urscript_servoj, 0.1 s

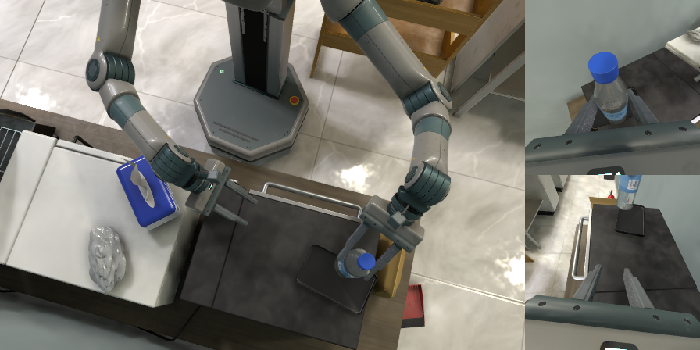R joints 67 -6 -61 70 -106 68 -26, 645 297 347, 2 70 -71, 100 -2 1, 50. L joints 30 60 5 96 -110 81 -9, 671 588 440, 71 -17 -68, -23 -97 0, 63. Torso joints 877. Camera 792 404 1444, -22 -10 -97, -40 92 0
servoj([1.1718, -0.1034, -1.0565, 1.2181, -1.8483, 1.1846, -0.4481]) # right
rq_move(155) # right
servoj([0.5317, 1.0514, 0.0899, 1.6678, -1.9230, 1.4137, -0.1495]) # left
rq_move(130) # left
set_torso([0.877])

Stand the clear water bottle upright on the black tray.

servoj([1.1714, -0.1028, -1.0562, 1.2179, -1.8478, 1.1845, -0.4490]) # right
servoj([0.5761, 1.0186, 0.0367, 1.6317, -1.9563, 1.3943, -0.1603]) # left
rq_move(142) # left
